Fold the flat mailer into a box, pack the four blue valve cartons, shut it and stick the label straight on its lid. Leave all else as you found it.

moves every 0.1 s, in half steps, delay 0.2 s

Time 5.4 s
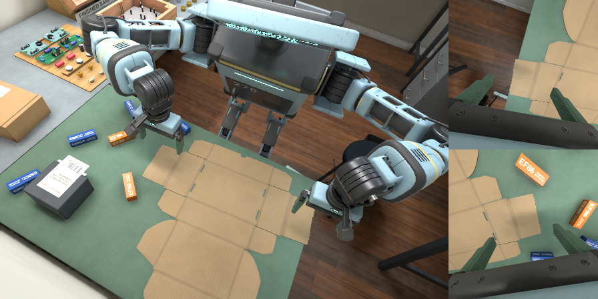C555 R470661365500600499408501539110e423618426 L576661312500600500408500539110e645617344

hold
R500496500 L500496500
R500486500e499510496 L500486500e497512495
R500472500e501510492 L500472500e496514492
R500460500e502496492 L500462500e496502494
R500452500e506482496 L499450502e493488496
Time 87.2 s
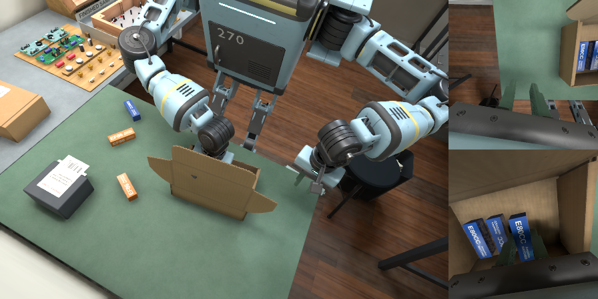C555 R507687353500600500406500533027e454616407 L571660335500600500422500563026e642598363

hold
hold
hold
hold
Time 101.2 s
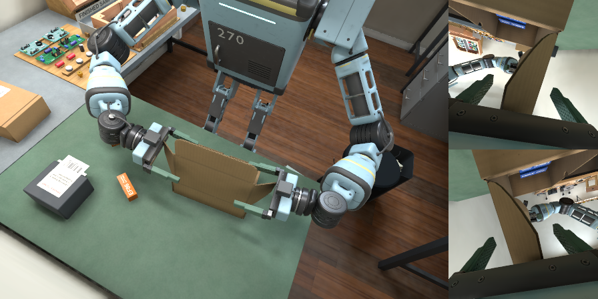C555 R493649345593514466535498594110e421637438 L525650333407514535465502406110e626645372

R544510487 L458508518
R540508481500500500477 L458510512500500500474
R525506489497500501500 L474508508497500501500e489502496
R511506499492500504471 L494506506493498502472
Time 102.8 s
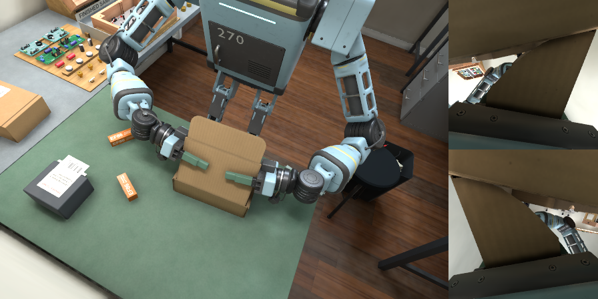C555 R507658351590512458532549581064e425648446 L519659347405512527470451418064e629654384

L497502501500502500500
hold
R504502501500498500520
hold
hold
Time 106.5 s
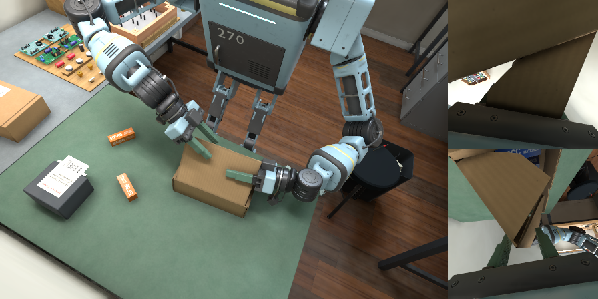C555 R507648353572561468534508594031e416608429 L519660348404512527471447421064e629655384

hold
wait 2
L500502500501500498522
hold
hold
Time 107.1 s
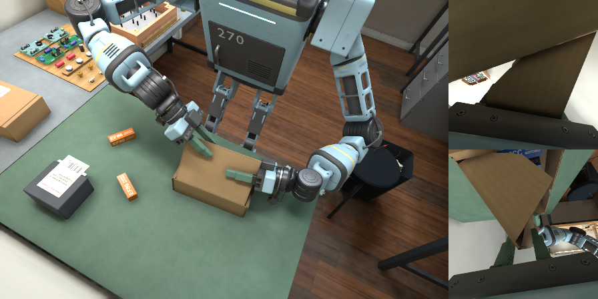C555 R507648353572561468534509593031e416608429 L519660348404512527471447421064e629655384

hold
hold
hold
L525496493
L569490480
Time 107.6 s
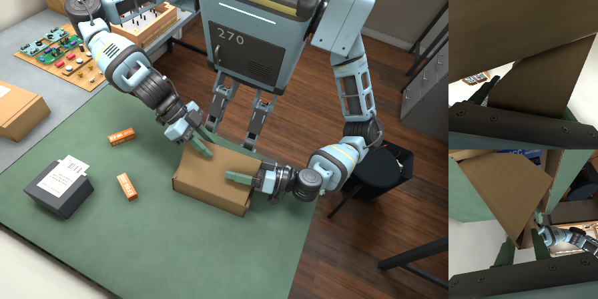C555 R507648353572562468534509593031e416608429 L519660348405512527470447421086e629655384

R500512506490500499500 L602488472
R503524522471498499500 L614488467499500502500
R506536533456496500500e475522538 L588490476
R508542534451496501500 L542494488
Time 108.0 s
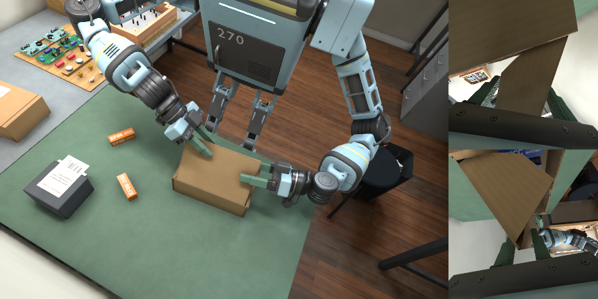C555 R507649354572559464534514593030e414610432 L535658344405512527470447421086e640650387

R507544532451494501500
R506546527453490502500
R505546523455490502500
R505546518456494505500
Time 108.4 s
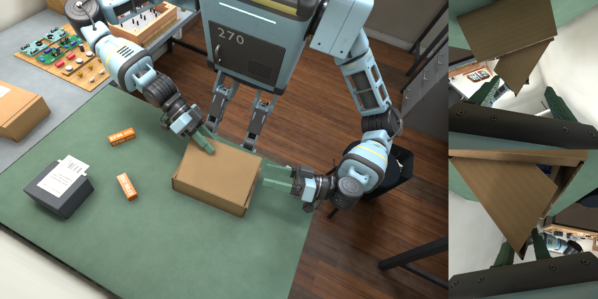C555 R509657361574543449531547583031e411618440 L543657342405512527471446421086e642648388

R502536513476496503503
R501522511510498495500
R501506504533500488500
R502506507545502485512e506378430
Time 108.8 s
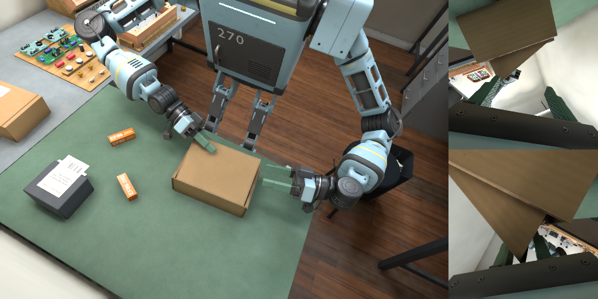C555 R510664365577531444527564572035e411625444 L543657342405512527471446421086e642648388

R505504512553502486500e527356418
R505508516559504488518e550352417
R508520521556504495500e563376428
R505528516548504501514e565412443
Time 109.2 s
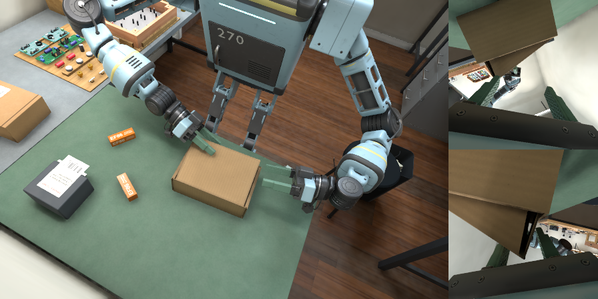C555 R511665367580539456533533588055e416597428 L543657342405512527471446421086e642648388

R505532512539502502500e559446454
R501528504527500502500e544472468
R500516500515500501500
R495494503
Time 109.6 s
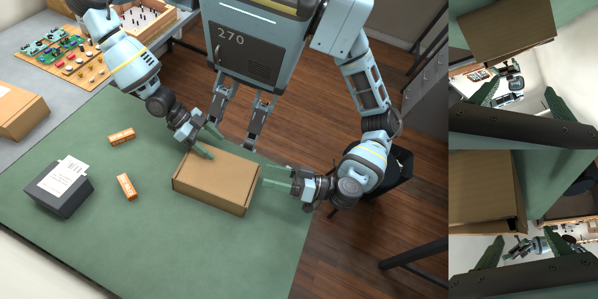C555 R512670370580552468535504594076e428584418 L543657342405512528471447421086e642648388

R480454508e479462525
R471428512e468446540
R479450508e481462527
R494486504
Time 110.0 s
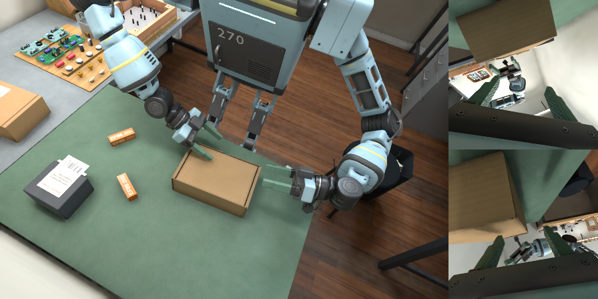C555 R509665371579553470535500594076e425577422 L543657342405512527471446421086e642648388

hold
hold
hold
R447502495484504510460
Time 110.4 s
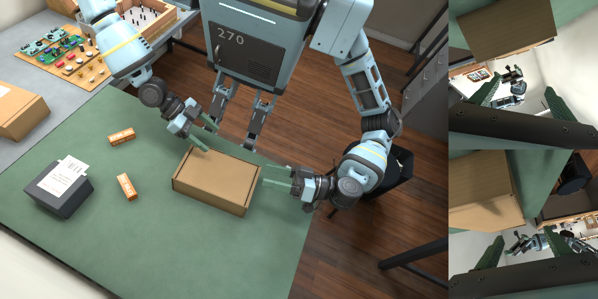C555 R507661372579553471535500594076e425575423 L543657342405512527471446421086e642648388

R394504491468506521460
R370506492463508524460
R373504490465508524465
R375504489465508524500
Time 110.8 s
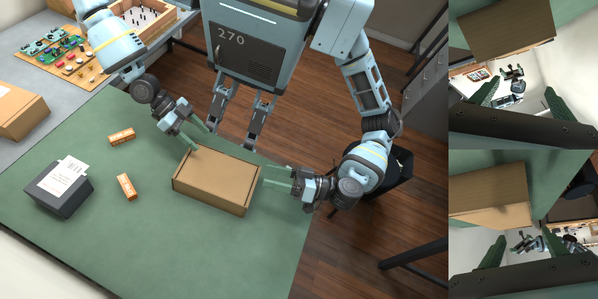C555 R492661370573555460537518591054e413578435 L543657342405512527471446421086e642648388

R375502489462508526500
R371504490462508526500
R371500490463508524500
R373500490465508524500
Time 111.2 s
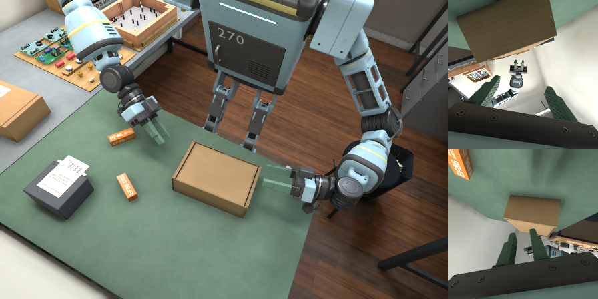C555 R465662368560553440536549580026e401585454 L543657342405512527471446421086e642648388

R375500491465508524500
R373500490463508524500
R375498491463508524500
R372498492463510524500
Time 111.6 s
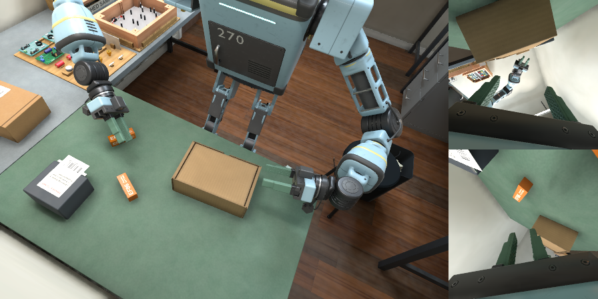C555 R437662365547544424529574561026e396594470 L543657342405512527471446421086e642648388

R382498493465508522500
R426498495479506514500
R476498496
hold
